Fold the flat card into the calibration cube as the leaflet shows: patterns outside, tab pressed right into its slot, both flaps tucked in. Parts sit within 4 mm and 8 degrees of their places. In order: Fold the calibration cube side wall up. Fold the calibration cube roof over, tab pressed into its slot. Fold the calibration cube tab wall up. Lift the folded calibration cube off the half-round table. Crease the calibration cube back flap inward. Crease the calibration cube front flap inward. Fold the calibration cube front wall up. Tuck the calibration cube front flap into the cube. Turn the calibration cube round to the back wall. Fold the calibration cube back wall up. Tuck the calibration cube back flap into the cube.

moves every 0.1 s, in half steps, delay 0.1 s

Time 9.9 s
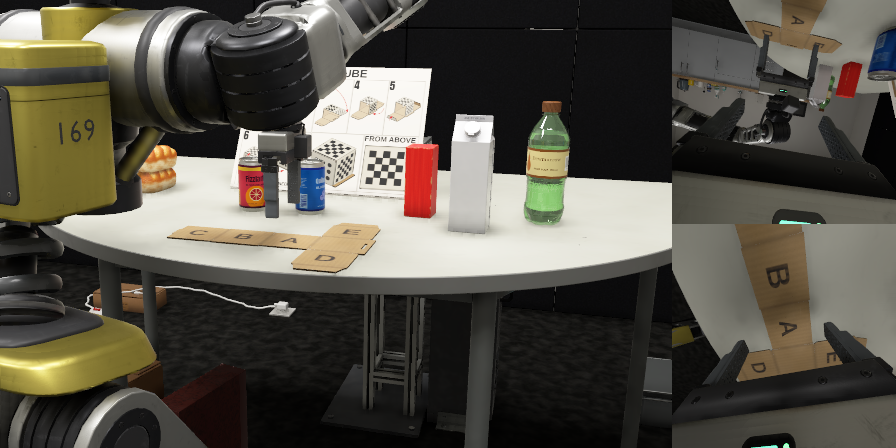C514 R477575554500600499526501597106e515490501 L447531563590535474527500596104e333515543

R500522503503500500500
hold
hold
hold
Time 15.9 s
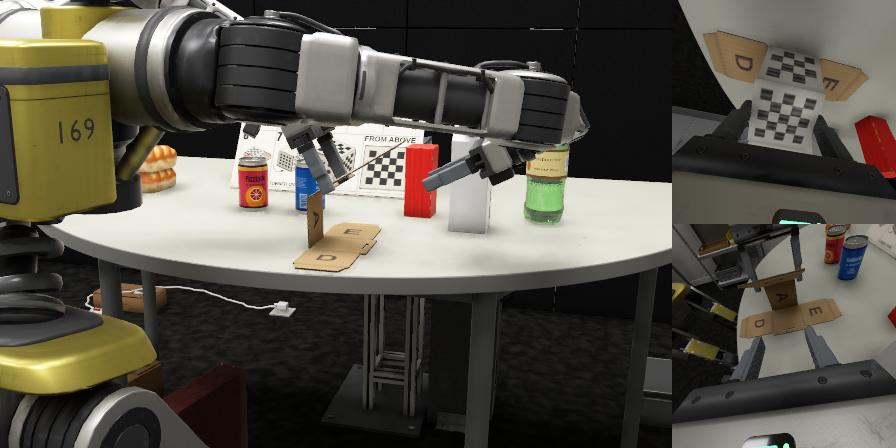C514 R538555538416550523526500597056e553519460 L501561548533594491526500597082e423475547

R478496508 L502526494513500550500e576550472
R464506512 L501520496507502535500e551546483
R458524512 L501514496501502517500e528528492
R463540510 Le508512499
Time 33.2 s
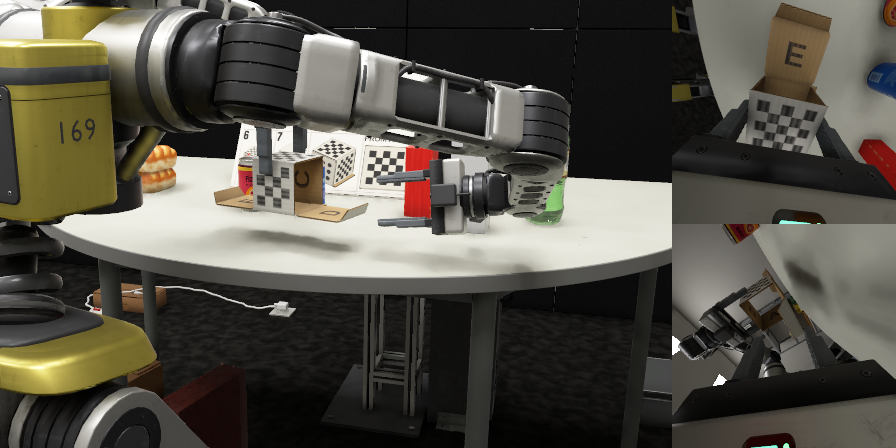C514 R517564538404514525510598481056e552527461 L478554555500600500539500592086e409478556

R445516556534496484500 L498502496500470500500
R431506533e492498519 L498504499
R446494515e500492506 L500522500
R470488508 L500544500
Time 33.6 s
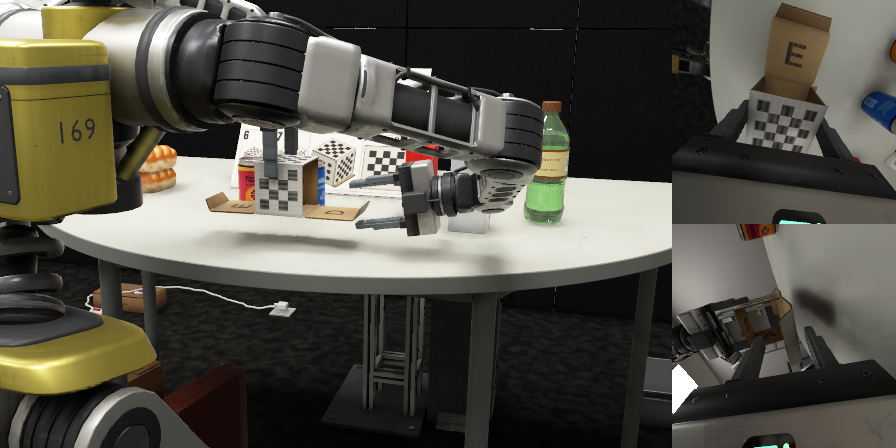C514 R506566547405517526517599496056e549529467 L478555554500600500527500596086e409477555

R479486506 L500554500
R474484507 L500550500
R472488508 L500538500
R476494506 L500526500
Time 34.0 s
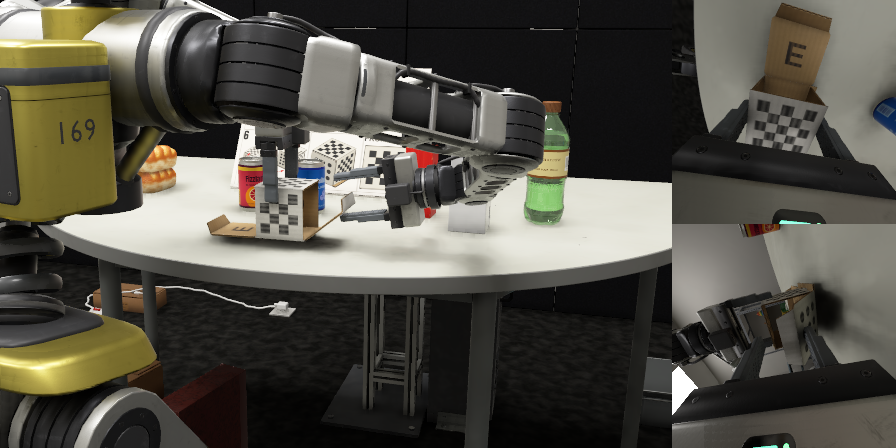C514 R500564548405518526517598495056e549527467 L478567554500600500527500596086e411483557

R483498504 L500514500
R490500502500500500468
R494502500 L500502500500500500500
hold
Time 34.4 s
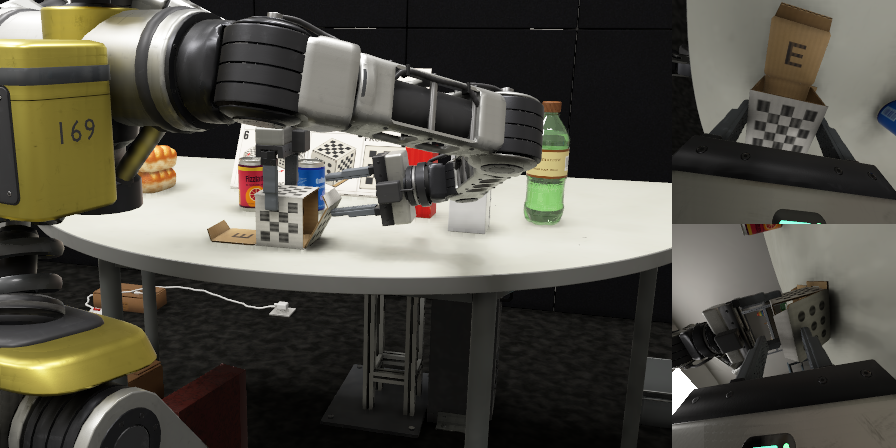C514 R497563549405518526517598496032e549527468 L478568554500600500527500596086e412484557

hold
L500502500
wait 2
R492508504
R486516504
R485520503
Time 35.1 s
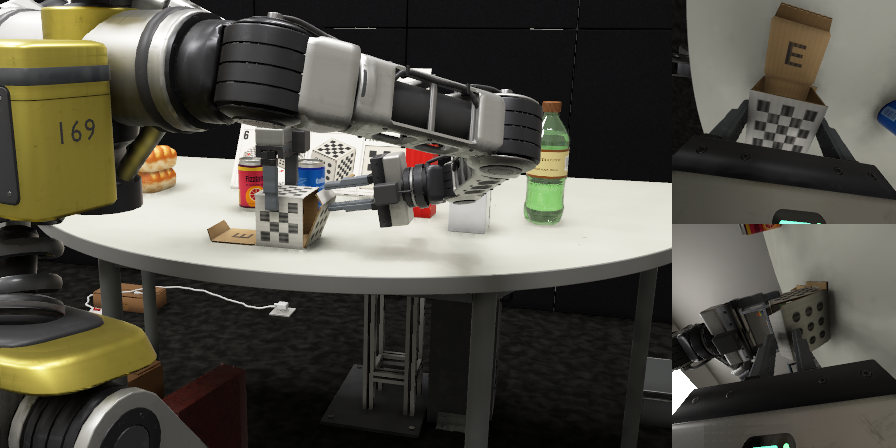C514 R496565549405517526517598495024e548528468 L478568554500600500527500596086e412484557

R490518502
R493518502
R493518502
R490514502
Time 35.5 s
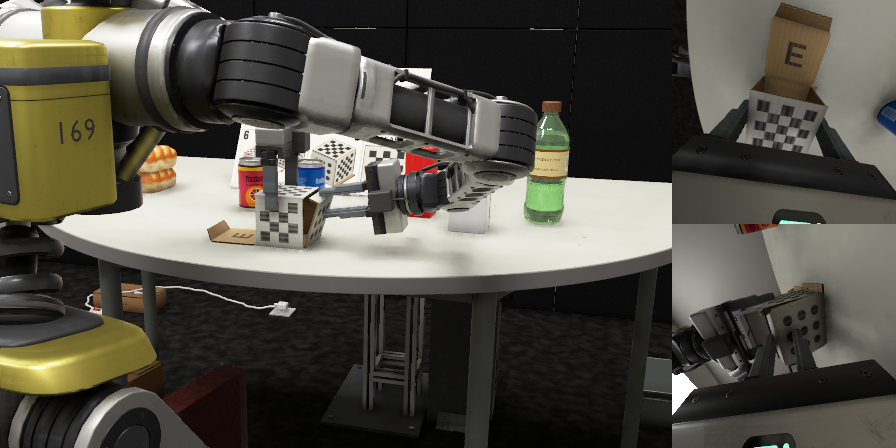C514 R494567550405517526516599496025e547530469 L478568554500600500527500596086e412484557

R486508504
R485504503
R485502503
R489494504
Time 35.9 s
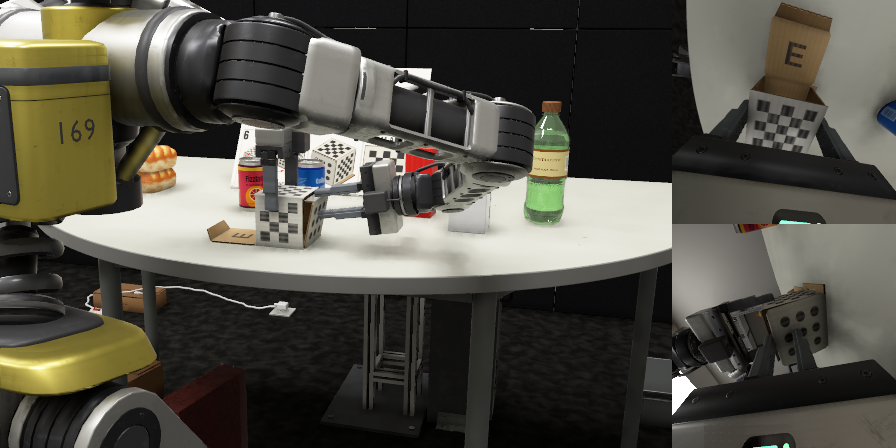C514 R492567550405517526517599496025e547530470 L478568554500600500527500596086e412484557

R492486501
R490482502
R489484504
R486490504
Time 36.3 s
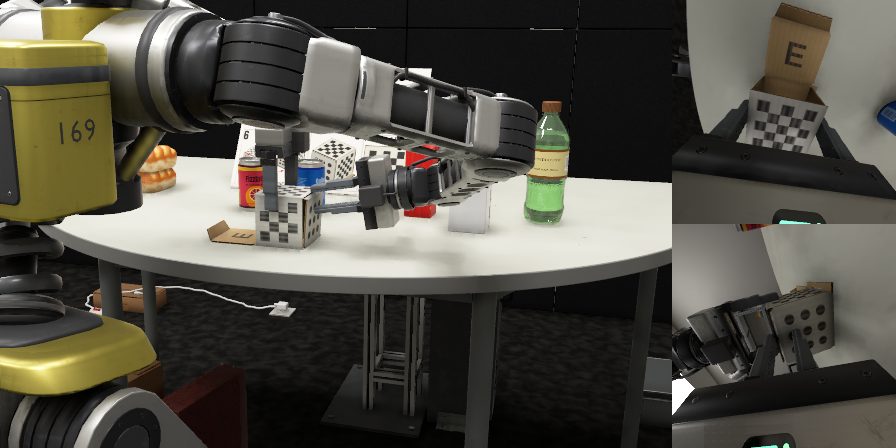C514 R490565551405518526517598495024e548529469 L478568554500600500527500596086e412484557

R489494504
R493498502
R496496502
R508496496
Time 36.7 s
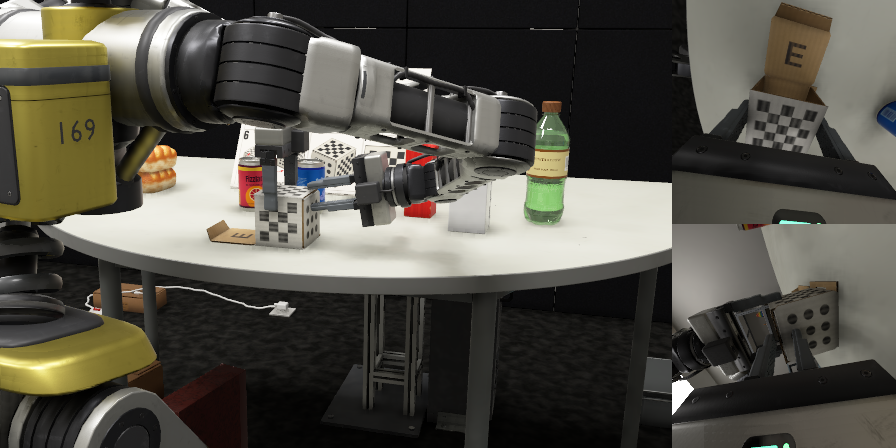C514 R490564551405518526517598495024e547528470 L478568554500600500527500596086e412484557

R525496492500500503532
R553506487
R568516484500500500500
R563516485
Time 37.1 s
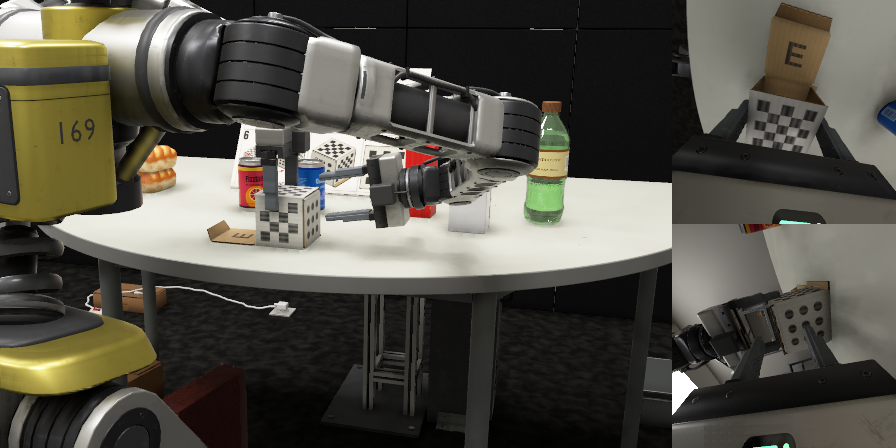C514 R499565549405517526517599495056e548529467 L478568554500600500527500596086e412484557

R543512489e501498496
R521506494e502494501
R507502498
hold
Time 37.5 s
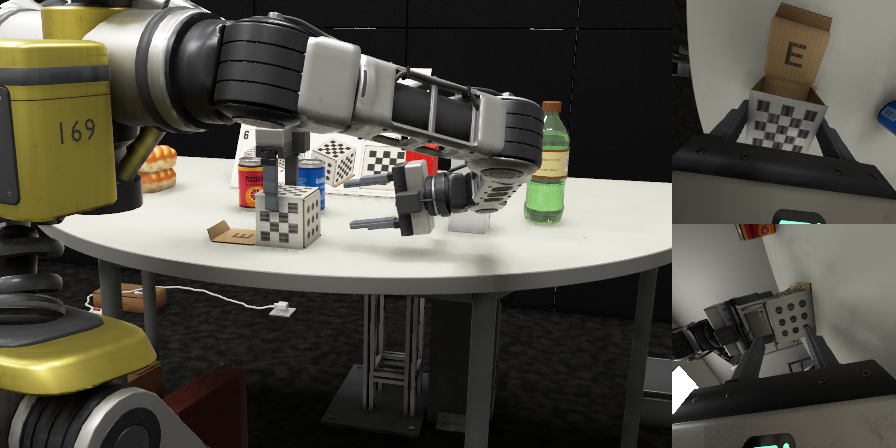C514 R505567547405517526517599495056e549528467 L478568554500600500527500596086e412484557

hold
L498488499500484500500
L500472497500464500500e498472490
L501454496500434500500e499458483
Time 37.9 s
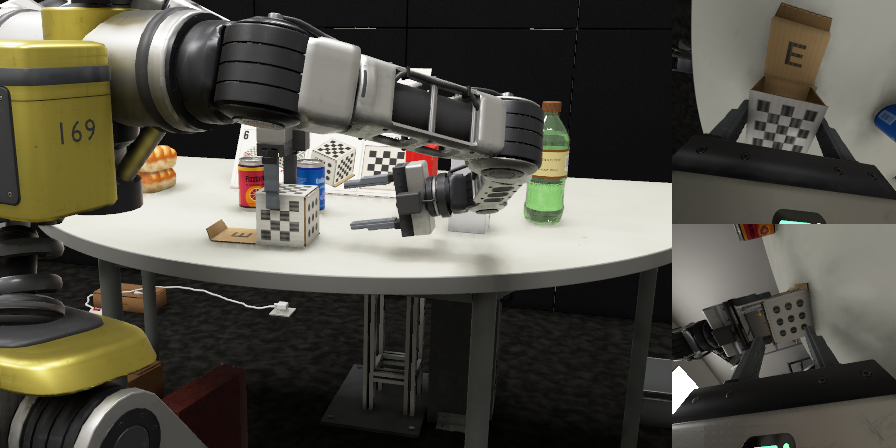C514 R505567547405517526517598495056e549528467 L478565554500600500514500599086e412481556

L501448493500408500500e498454477
R500500500 L502454491500398500500e501456474
L503464490500394500500e506460474
L506476492500394500500e512464473
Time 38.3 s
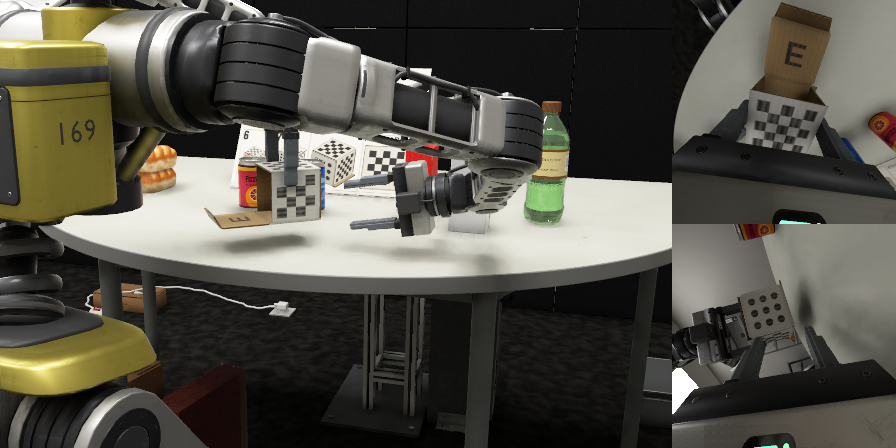C514 R505567547405517526517598495056e549528467 L478556552500600500445500583086e412472551

L507488495500394500500
L508496496500394500500e512488486
L508498496500394500500e509496492
L508500499500394500500e508500496
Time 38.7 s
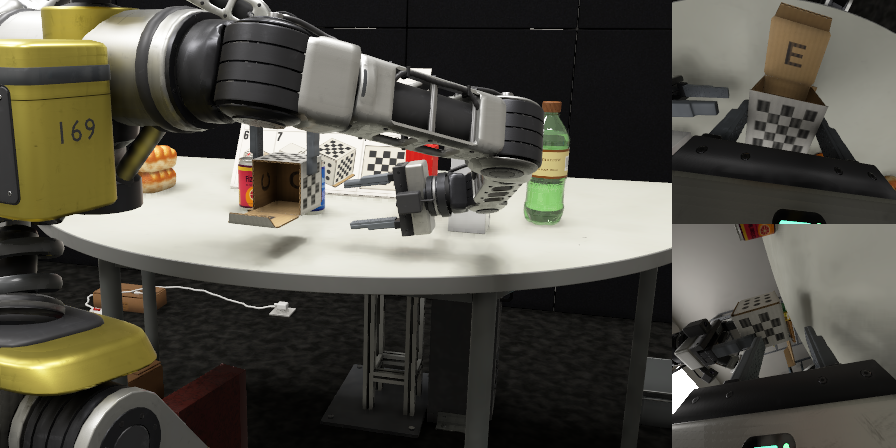C514 R505567547405517526517598495056e549528467 L480554551500600500402500519086e415468547

L510500501500394500500e507502498
L509500502500394500500e507506501
L507500504500394500500e504506501
L506500505500394500500
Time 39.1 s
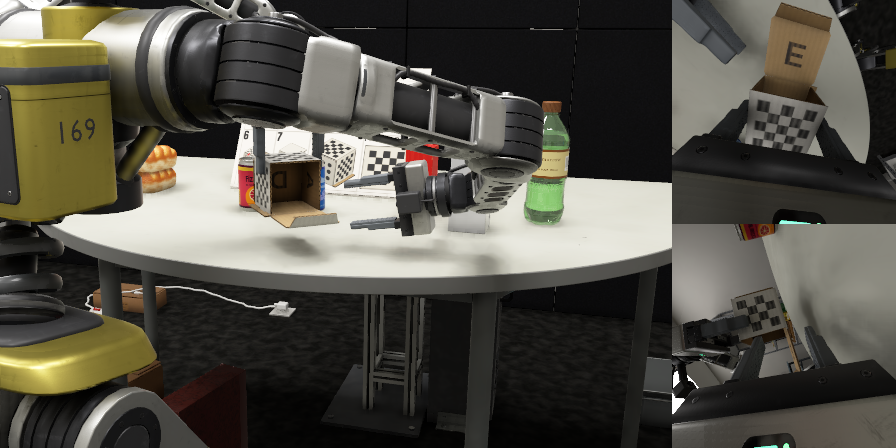C514 R505567547405517526517598495056e549528467 L482554551500600500418500443086e416469547

L506500505500398500500
L505502507500414500500
R499500502 L503510505500434500500
R492494504 L502528504500464500500
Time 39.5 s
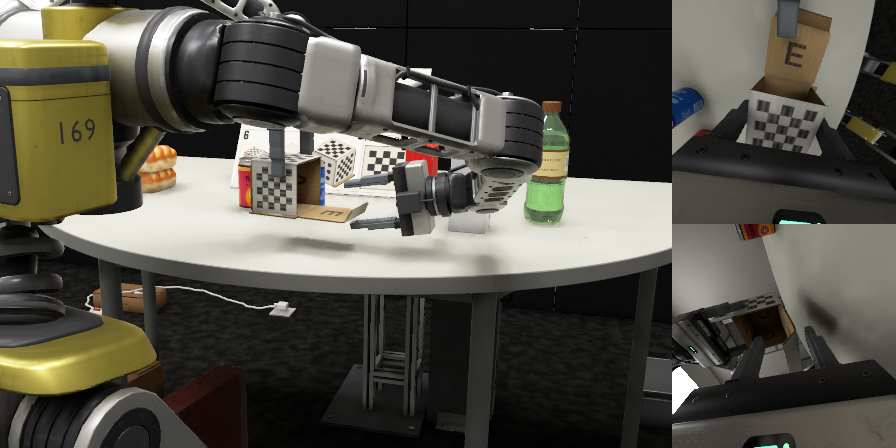C514 R505567547405517526517598495056e549528467 L483555553500600500468500405086e419467544

R485490503 L502542501
R479486506 L500550500
R475486508 L498550499501500498500
R472488508 L498538499
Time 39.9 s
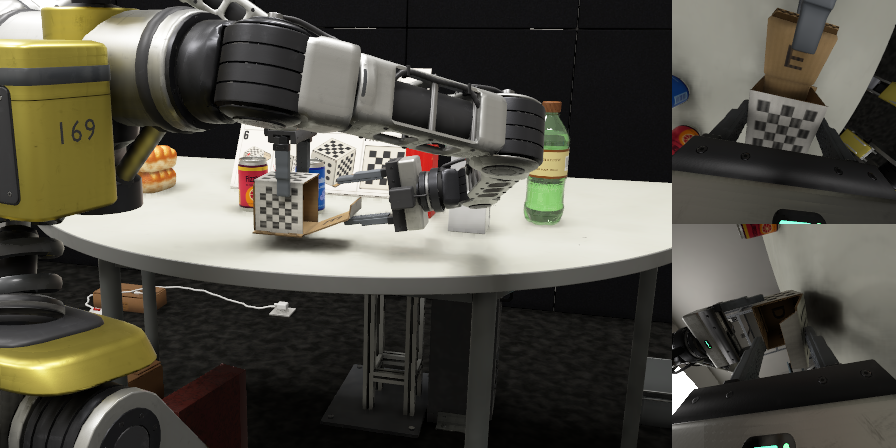C514 R502565548405518526517598495057e549528467 L483563553500600500473500404086e422470544

R475494505 L498526499
R483498504 L500514500
R490500502500500500467
hold
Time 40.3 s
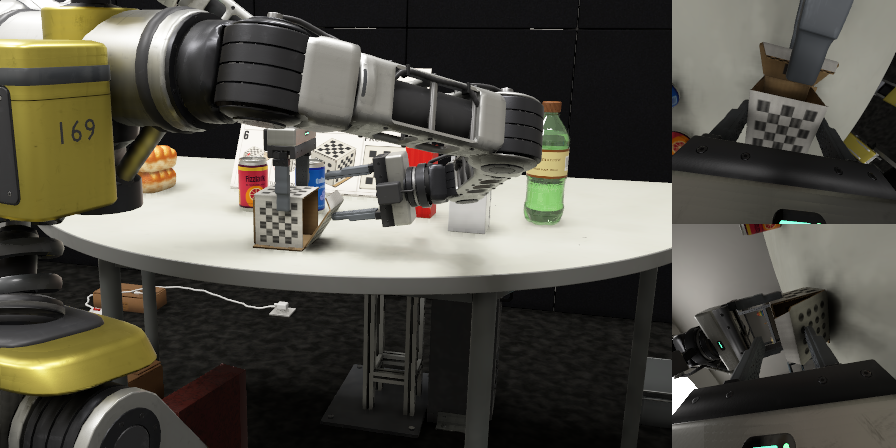C514 R497564549405518526517598495042e549527468 L483568553500600500473500404086e423473545

R497500500 L500502500500500500500
R499500502
hold
hold
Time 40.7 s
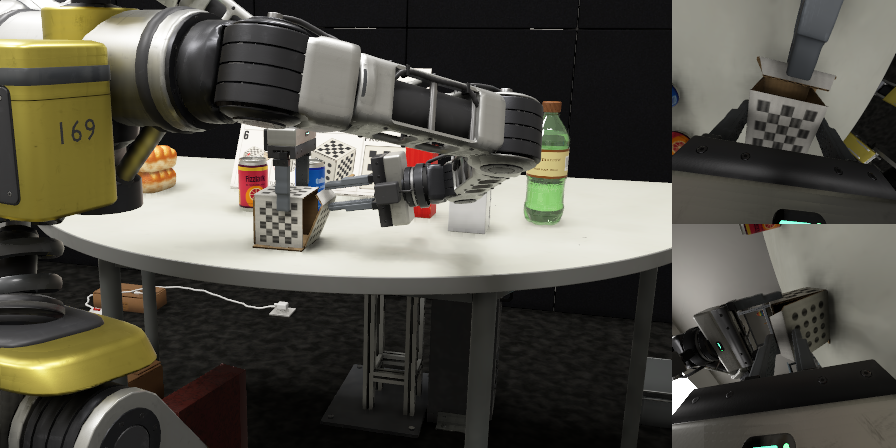C514 R497564549405518526517598495024e549527468 L483568553500600500474500404086e423473545

R494506500
R489512501
R487516503502500501500
R490518502
R493518502
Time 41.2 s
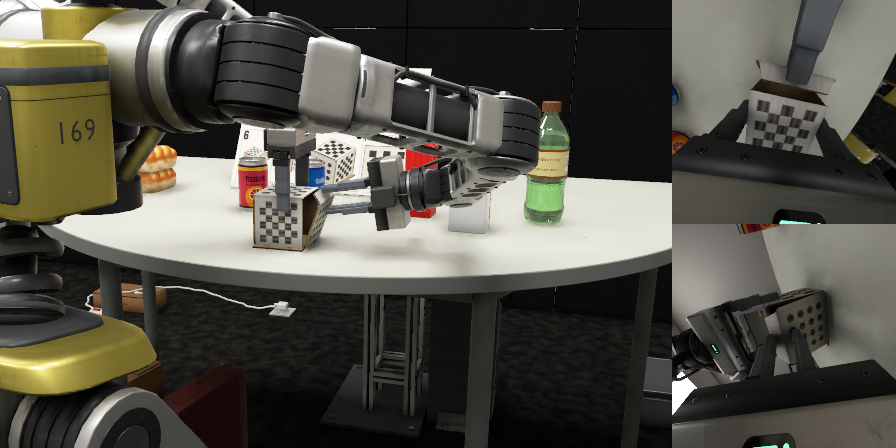C514 R495566550405517526516599496024e548529469 L483568553500600500474500404086e423473545

R492518501
R490514502
R487510503
R485506503
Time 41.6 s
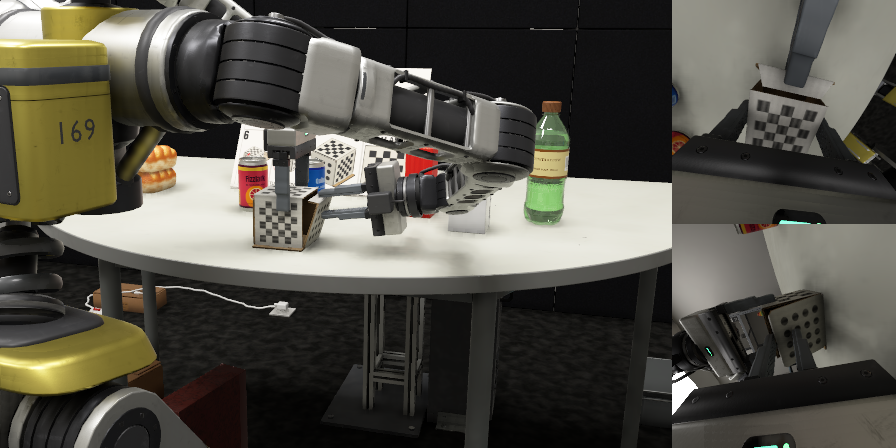C514 R494567550405516526516599497024e547530469 L482568553500600500474500403086e423473545

R485502503
R487494503
R492486501498500499500
R492482501
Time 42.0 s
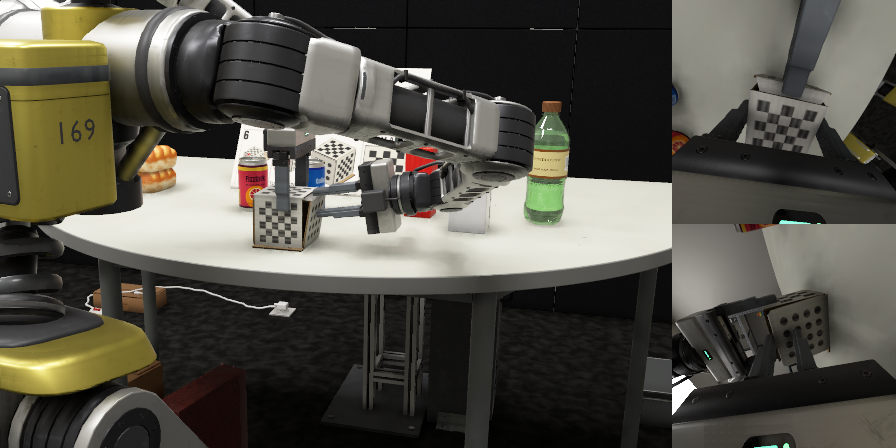C514 R491566551405517526516599496024e547529469 L482568553500600500474500404086e423473545

R490486502
R489492504
R489494504
R492496504
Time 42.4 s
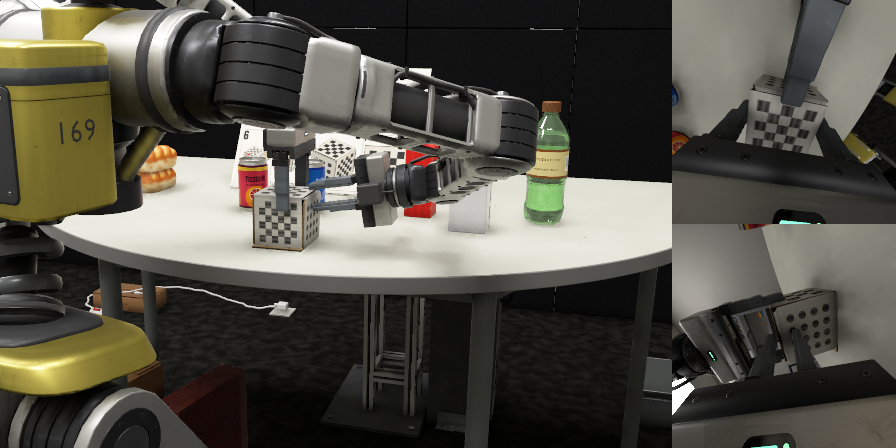C514 R490564551405518526517598495024e548528469 L482568553500600500473500404086e423473545

R496498502 L503502500
R510496498
R528496492500500503532
R553506487
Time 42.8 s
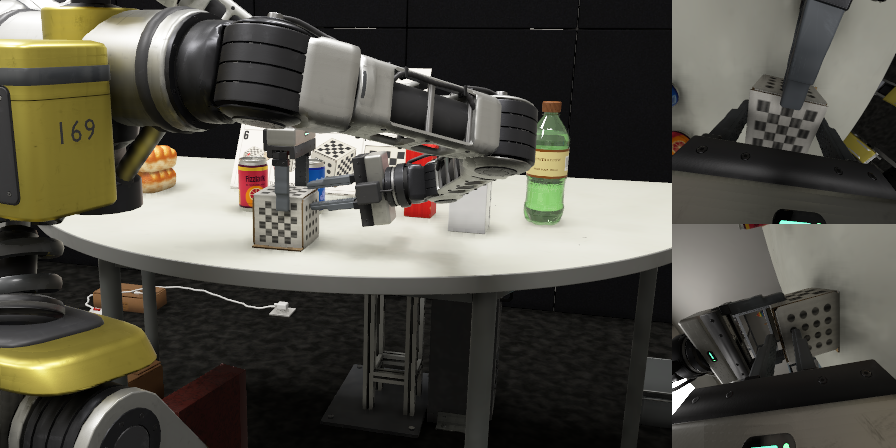C514 R491563551405517526517599496029e548528469 L482568553500600500473500404086e423473545

R568516484500500500500
R563516485
R544512488
R521508494
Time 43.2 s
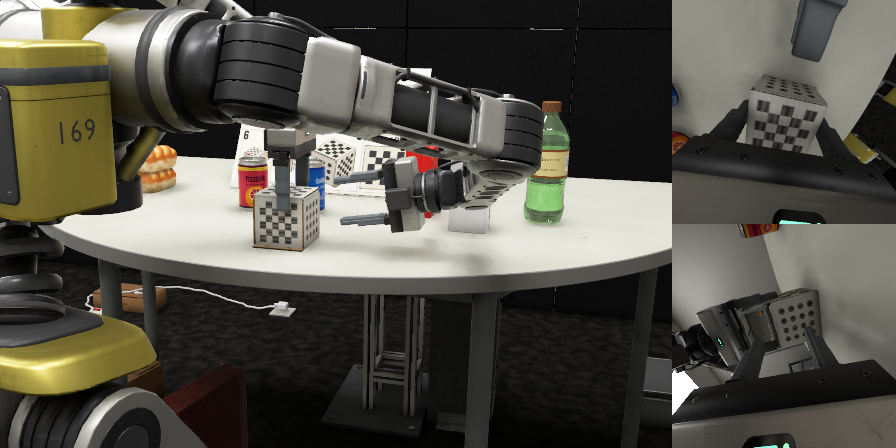C514 R504566547405517526516599496056e549529466 L483568553500600500473500404086e423473545

R507502498
R500500500
hold
L500502500500500500522
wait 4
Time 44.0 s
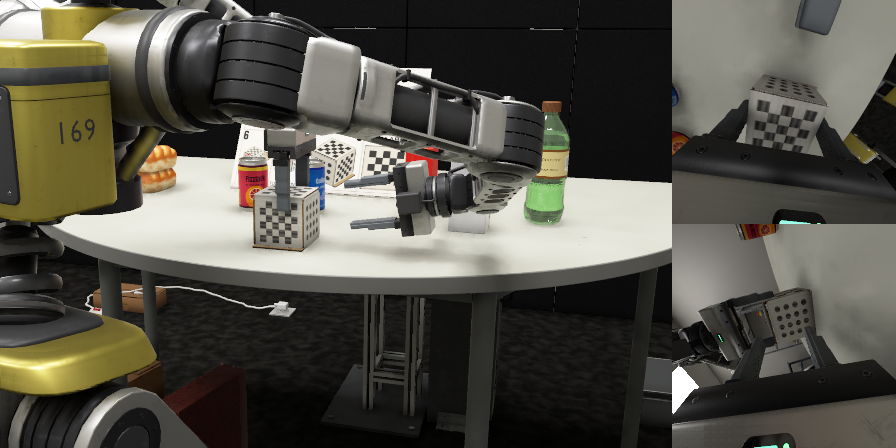C514 R505567547405517526516599496056e549530466 L483568553500600500473500404086e423473545

hold
R503500500 L500496500
R510496498 L500478500
R517492496 L500456500
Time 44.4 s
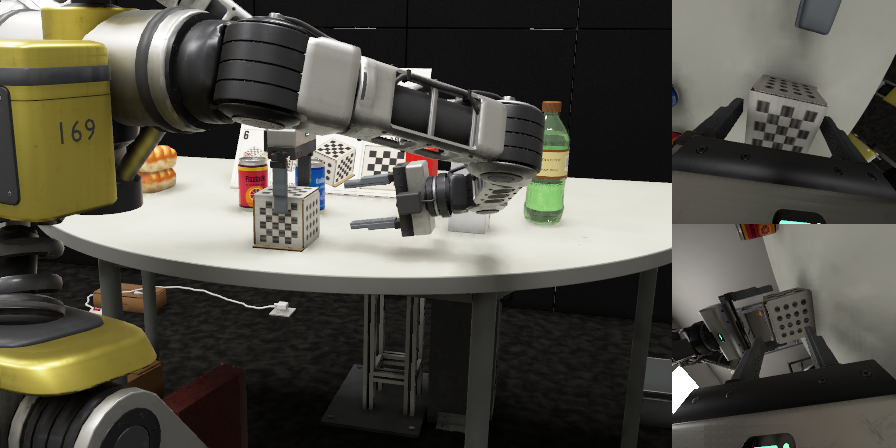C514 R506567547405517526516599496056e549529466 L483568553500600500473500404108e423472545

R526486493 L500428500
R535484493e505484497 L500412500
R530486492 L502424501
R521490494 L500448500
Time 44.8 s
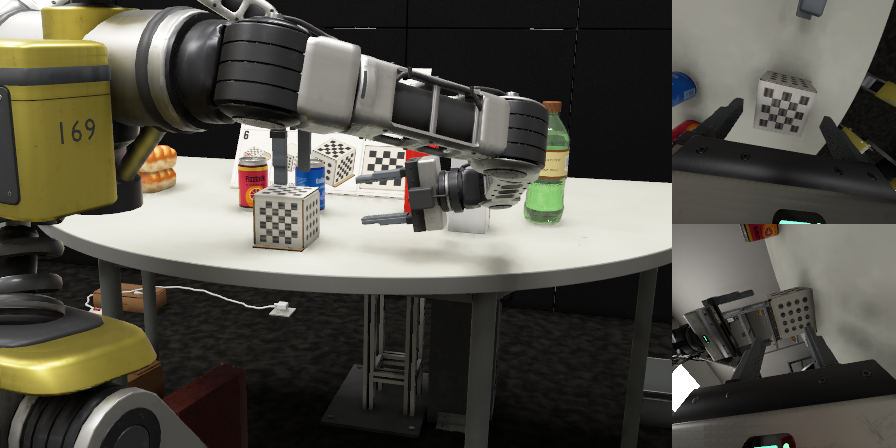C514 R512564545405517526516599496056e550527465 L483552553500600500473500404108e418465543

R510496498 L500474500
hold
R500500500 L500500500
hold
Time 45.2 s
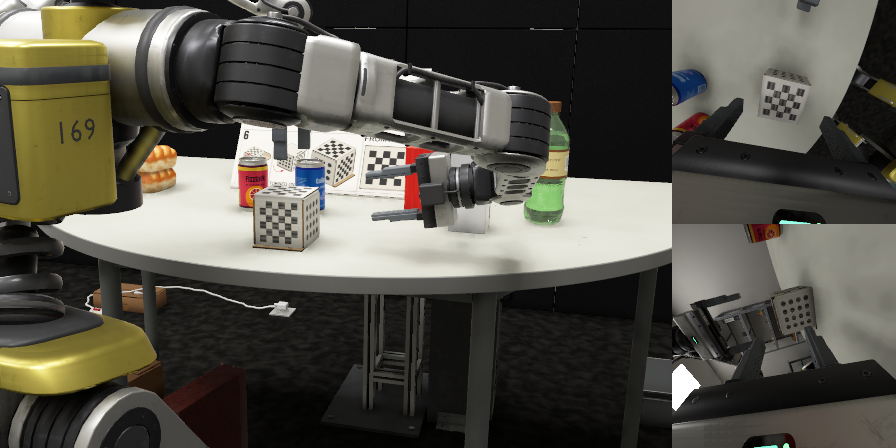C514 R514563545405517526516599496056e550527465 L483547553500600500473500404108e417463542

hold
hold
hold
hold
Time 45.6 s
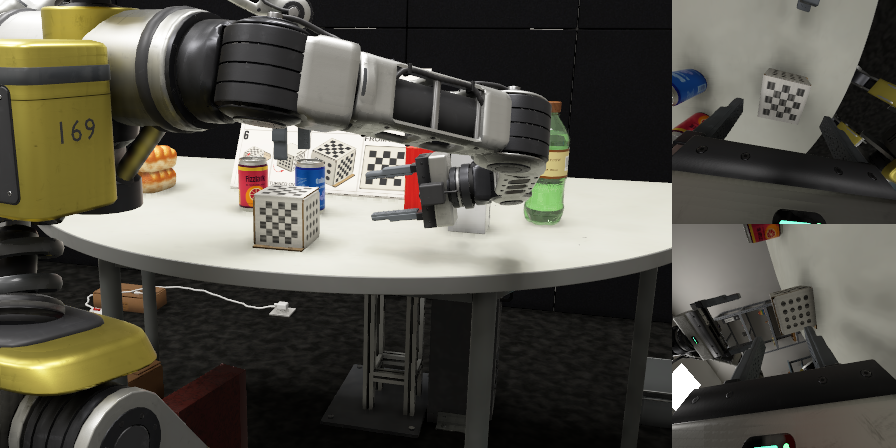C514 R514563544405517526516599496056e550527465 L483547553500600500473500404108e417463542

hold
hold
hold
hold
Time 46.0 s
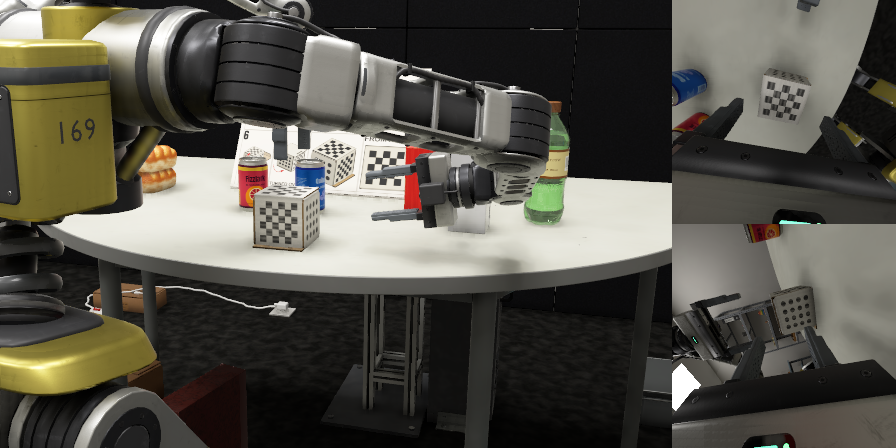C514 R514563544405517526516599496056e550527465 L483547553500600500473500404108e417463542

done
